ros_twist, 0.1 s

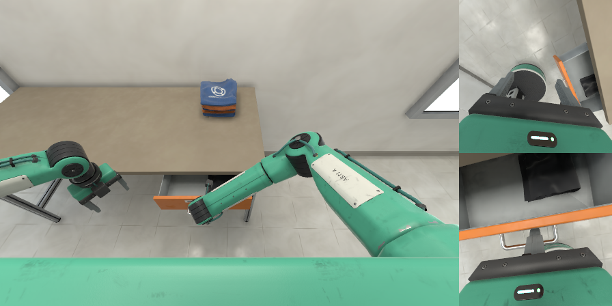R 448 94 736, 45 0 -89, 0 -100 0, 0. L 388 390 949, -1 0 -100, 77 -64 -1, 90. Base. Head 0 52. Camera 129 3 1518, 61 0 -79, 0 -100 0

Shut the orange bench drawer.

right_twist: {linear: {x: 0.092, y: 0.009, z: -0.002}, angular: {x: -0.02, y: -0.18, z: 0.02}}
right_gripper: {position: 0.000}
left_twist: {linear: {x: 0.000, y: 0.000, z: 0.000}, angular: {x: 0.00, y: 0.00, z: 0.00}}
left_gripper: {position: 0.090}
cmd_vel: {linear: {x: 0.000, y: 0.000}, angular: {z: 0.00}}
head: {pan: 0.00, tilt: 0.00}
